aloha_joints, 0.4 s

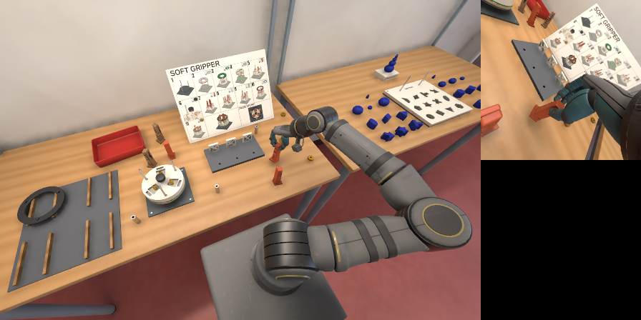R joints 114 76 98 122 -64 53 -17, 396 -177 106, 1 0 -100, 93 38 0, 14, tips 13 25 104, 18 52 105, 3 51 105. Torso joints 523. Base. Camera 7 130 662, 55 -22 -80, -38 -93 0
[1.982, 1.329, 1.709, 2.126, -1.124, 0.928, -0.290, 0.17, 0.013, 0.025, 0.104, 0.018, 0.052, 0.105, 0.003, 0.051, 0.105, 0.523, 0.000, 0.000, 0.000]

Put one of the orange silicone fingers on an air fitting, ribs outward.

[1.819, 1.339, 1.827, 2.152, -1.000, 1.047, -0.398, 0.00, 0.014, 0.036, 0.100, 0.018, 0.045, 0.103, 0.003, 0.046, 0.103, 0.523, 0.000, 0.000, 0.000]
